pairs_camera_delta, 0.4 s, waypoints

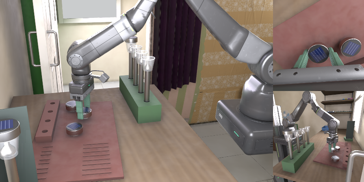R -193 76 1044, -2 92 39, -22 38 -90, 54. Camera 527, 1 -92 -39

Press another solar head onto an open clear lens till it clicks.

position x=+65 y=-135 z=+23 rotation rx=+0.0 ry=+3.4 rz=+1.4 grip=-13
